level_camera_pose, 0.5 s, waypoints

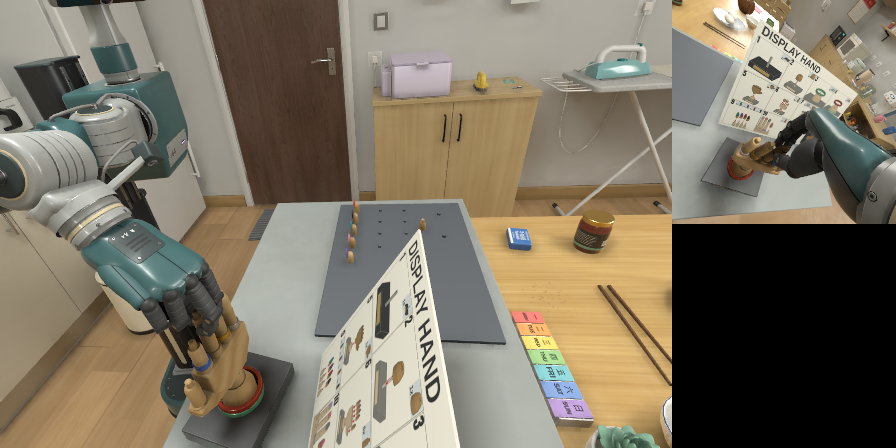R -190 304 274, 4 100 -1, 91 -5 -41, 7, tips 15 35 124, 24 57 125, 7 58 125, -10 43 56, -22 42 51. Base. Camera 513, -5 55 83, 100 9 0
R453576318504600499591495459007t500500500i500500500m500500500r500500500l500500500 B500500500

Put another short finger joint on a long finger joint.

R452577319504600499591495459000t501508498i499496498m500496498
